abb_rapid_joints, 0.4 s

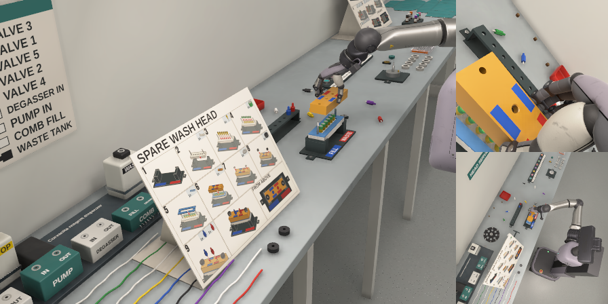R joints 139 81 44 123 72 60 -135, 472 -259 146, 0 0 -100, 100 1 0, 44, tips 14 10 105, 17 67 105, 4 67 105, -11 67 102. Torso joints 770. Base. Camera -52 1092 711, 49 -75 -45, -85 -53 -5
MoveAbsJ [138.9,80.8,43.8,122.5,71.6,59.8,-134.5], vmax, fine, tool0;
g_MoveTo 44.2;
Set_thumb [13.6,10.0,104.8];
Set_index [17.3,66.8,105.4];
Set_middle [4.0,66.8,105.3];
Set_ring [-10.6,66.9,102.3];
Set_torso [770.3];
Set_base [0.0,0.0,0.0];

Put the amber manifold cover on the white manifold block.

MoveAbsJ [136.5,79.8,42.2,122.2,68.7,56.7,-132.4], vmax, fine, tool0;
g_MoveTo 29.7;
Set_thumb [13.7,40.0,97.8];
Set_index [17.5,49.9,102.5];
Set_middle [3.5,56.7,103.0];
Set_ring [-9.8,63.7,102.1];
Set_base [-0.1,0.1,0.0];
